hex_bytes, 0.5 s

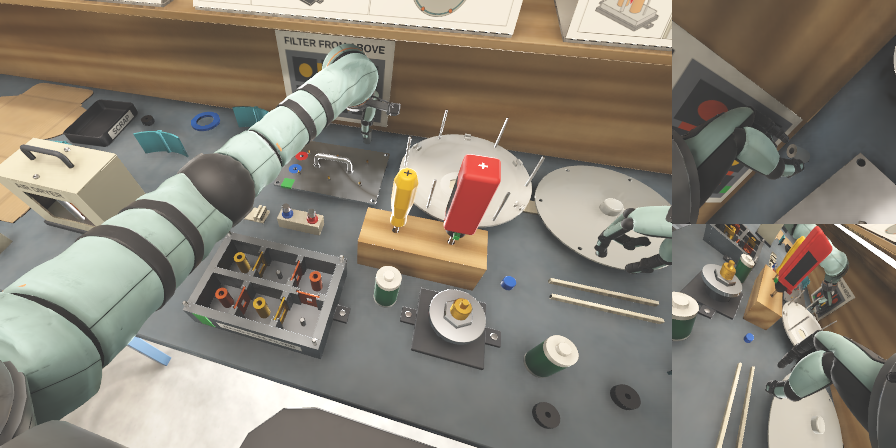R 358 395 224, 0 100 0, -72 0 69, 12, tips 12 22 105, 13 57 106, 6 36 62. L 51 460 600, 1 100 2, -28 2 -96, 18, tips 13 -18 105, 13 -61 105, 5 -36 62. Base. Head 17 46. Camera 1349, -3 80 59, 100 4 0

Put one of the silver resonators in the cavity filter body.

800800800800800800D8A80080080080080080080080080080480686F7BE810800D0D7FE7CF8008018137F6800800800800800800800800
